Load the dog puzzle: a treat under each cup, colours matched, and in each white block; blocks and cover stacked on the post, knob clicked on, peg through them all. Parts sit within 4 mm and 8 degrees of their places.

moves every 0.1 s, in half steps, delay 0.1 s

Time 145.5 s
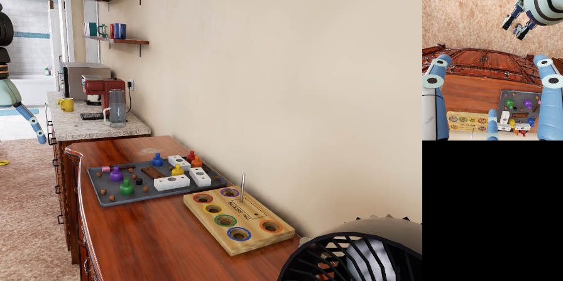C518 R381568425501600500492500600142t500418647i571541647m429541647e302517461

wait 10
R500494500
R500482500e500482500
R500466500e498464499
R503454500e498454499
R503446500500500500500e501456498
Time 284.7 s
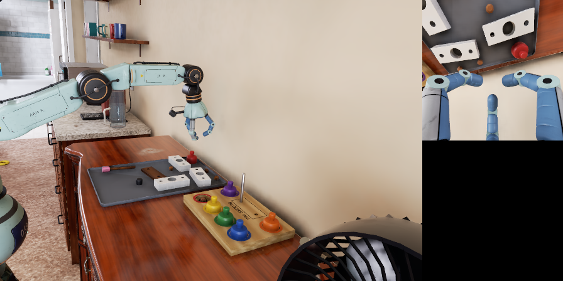C518 R491597557517598509530486594035t500474633i522513632m478512632e405548510

R474548585499520492500
R485564564499512494500
R496558535
R502544514501502498500
R503522502
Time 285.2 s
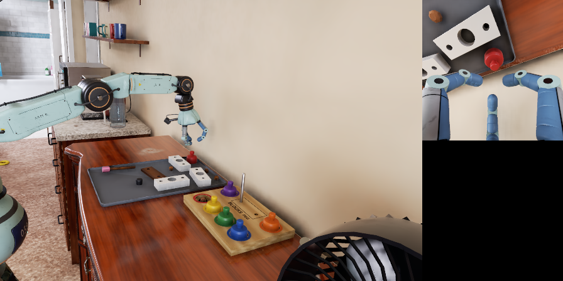C518 R486610576523597505542485590035t500474633i523513632m478512632e402556521

hold
R500500500
R500500500
R500504500
R497516500
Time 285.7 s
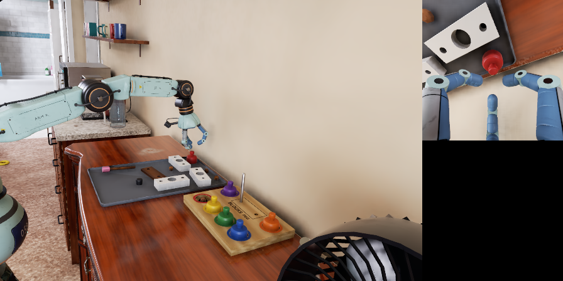C518 R487613576524597506542484589036t500474633i523513632m478512632e402557521

R495532504
R495540504
R496540502
R499534502
R500526500
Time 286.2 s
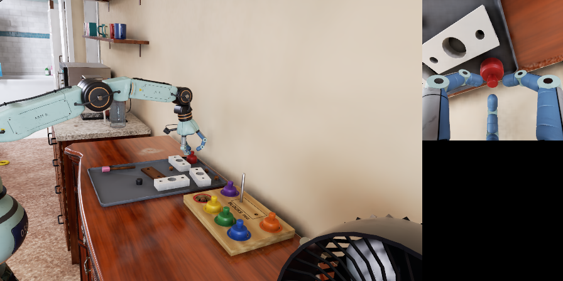C518 R486621577524597506542484589036t500474633i523513632m478512632e402556521

R500514500
hold
hold
Rt500507500i495497500m505497500
Rt500513500i490494500m510494500
Ri490494500m510494500
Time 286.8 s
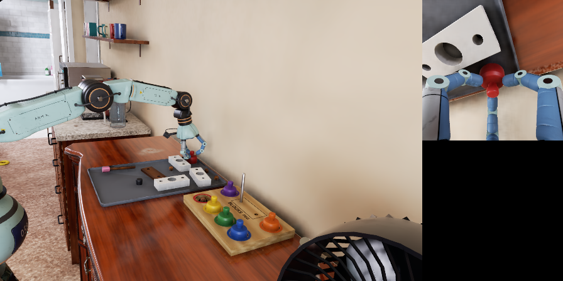C518 R486625577524597506542484589033t500475633i522513632m479512632e402557521

Rt500498499m501500499
Rt500497498i499500497m502499496
Rt500498498i498500496m505499495
Rt500505498i495498496m509496496
Rm508497497
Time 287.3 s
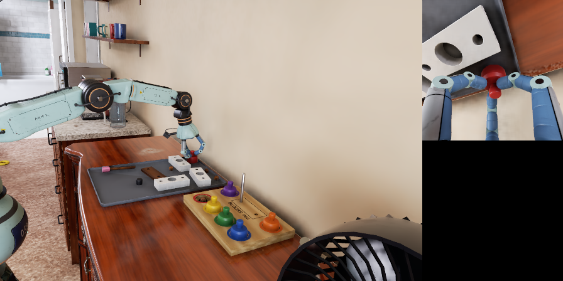C518 R486625577524597506542484589019t500481631i515508631m484508631e402557521

R500498500t500502499i495498498m506498498
R500488500t500501500i494499498m506498497
R501474496t500501499i493498496m507498496
R504460478t500502499i492498496m508498495
R506454455m507499497
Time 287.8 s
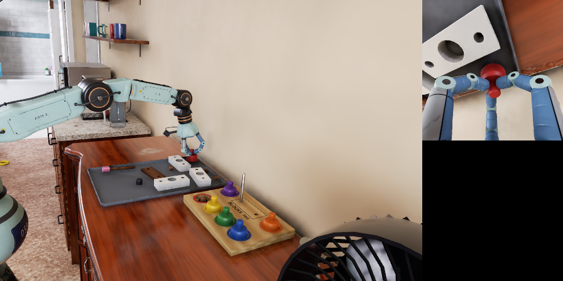C518 R486622577524597506542484589015t500486630i515506631m486506631e402556521

R513462422t500500501i493499497
R515478396502502501500
R517488380502506501500
R517492380500506500500t500501499
R518494379499506502500
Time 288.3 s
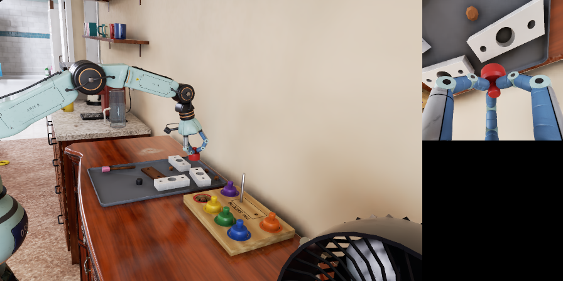C518 R489614554524597506544483588014t500486630i515506631m486505631e401538508

R518496379499506502500
R520496380497506500500
R518496379498506499500
R518496379500506500500
R518494379499506502500
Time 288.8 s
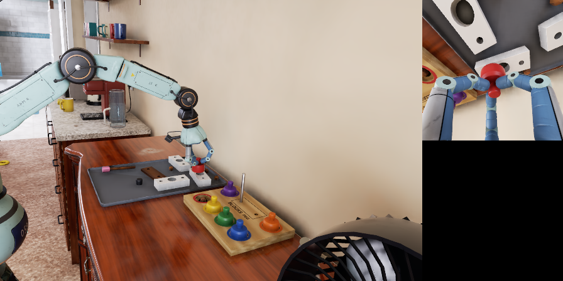C518 R494613521524597504549484586014t500486630i515506631m486505631e401529492

R519496382500506500500
R518498386500506500500m507499496
R516500399
R511502418
R508510446498502499500
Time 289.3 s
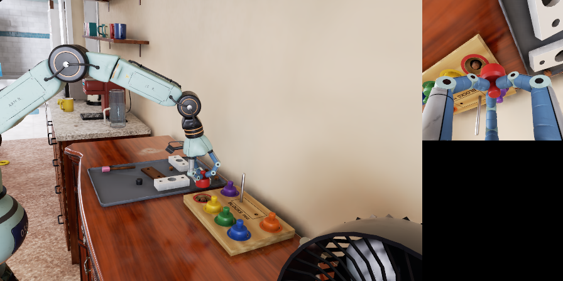C518 R499612490524597504553484583014t500486630i515506631m486505631e402527478

R504516471
R502512487
hold
hold
hold
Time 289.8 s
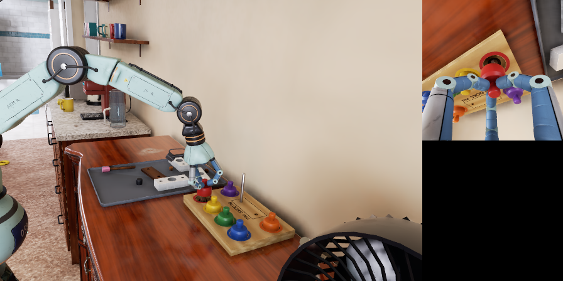C518 R500615481524597503553484583014t500486630i515506631m486505631e403528475

R496512505499500502500
R494524508
R495524506
R498520503
R499518502
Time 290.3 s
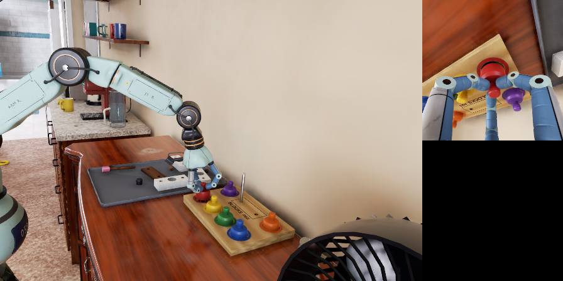C518 R500619482524597502553485583014t500486630i515506631m486505631e404529475

R500514500
R500508500
Ri493500497
hold
hold
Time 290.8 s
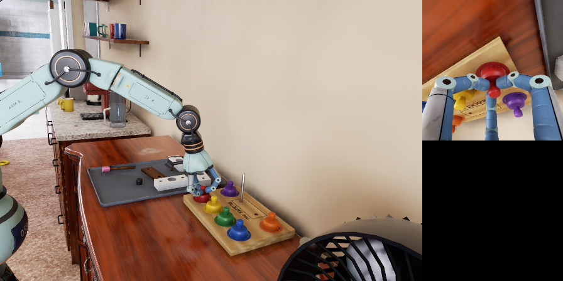C518 R499622483524597502553485583014t500486630i515506631m486505631e405530476

Ri497500499m503499499
Ri500499500m501500500
Rt500498500i502501500m498501500
Rt500495500i503502500m497502500
Rt500491501i506505500m493505500
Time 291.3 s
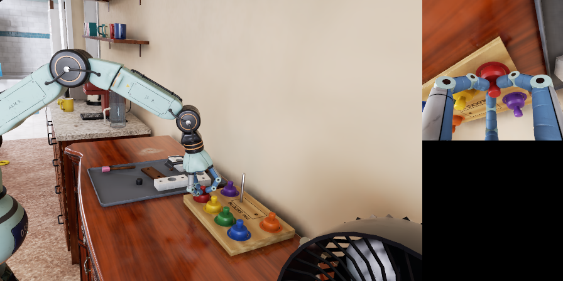C518 R499621483524597502553485583017t500485630i517506631m484506632e405530475

Rt500492502i506506501m494506501
Ri503504501
Rt500497502m499503501
hold
hold
hold
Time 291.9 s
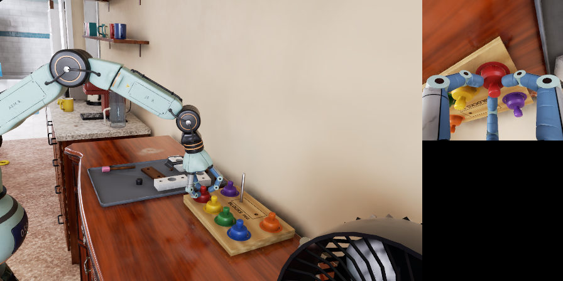C518 R499621483524597502553485583034t500475633i522512632m478513633e405529475

hold
R500490500t500492502i510506506m490506505
R500476503t500487509i518511514m480511514
R500460513t500479513i518511513m483510512
R500452530500502500500m489506507
R498460563504514505500i504502502
